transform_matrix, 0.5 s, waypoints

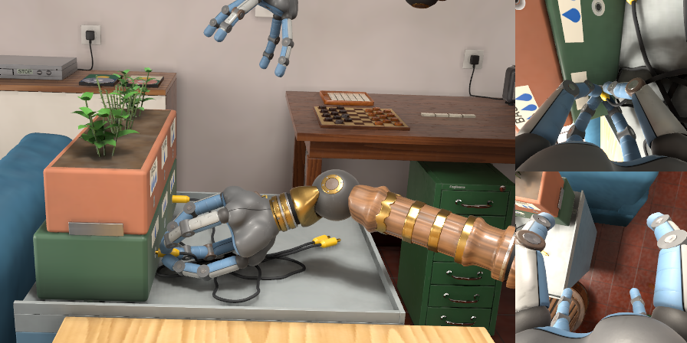R 747 -268 309, 44 21 -87, -34 -87 -37, 195, tips 0 -110 179, 109 0 179, 0 109 179, -109 0 179. L 767 304 51, 92 14 -36, -15 -74 -66, 10, tips 0 18 178, 11 0 174, 0 -12 174, -17 -2 178. Camera 494 1308 510, 13 -95 -30, -99 -14 3
right matrix: 0.833 -0.335 0.440 0.747 -0.457 -0.865 0.206 -0.268 0.311 -0.372 -0.874 0.309; gripper: 0.195; thumb: 0.000 -0.110 0.179; index: 0.109 0.000 0.179; middle: 0.000 0.109 0.179; ring: -0.109 0.000 0.179
left matrix: 0.361 -0.147 0.921 0.767 -0.657 -0.741 0.139 0.304 0.662 -0.656 -0.363 0.051; gripper: 0.010; thumb: 0.000 0.018 0.178; index: 0.011 0.000 0.174; middle: 0.000 -0.012 0.174; ring: -0.017 -0.002 0.178

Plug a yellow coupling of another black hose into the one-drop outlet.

right matrix: 0.833 -0.335 0.440 0.746 -0.457 -0.866 0.206 -0.268 0.312 -0.373 -0.874 0.309
left matrix: 0.367 -0.150 0.918 0.765 -0.658 -0.739 0.143 0.304 0.657 -0.657 -0.370 0.051; gripper: 0.021; thumb: 0.000 0.023 0.179; index: 0.022 0.000 0.179; middle: 0.000 -0.023 0.179; ring: -0.022 0.000 0.179
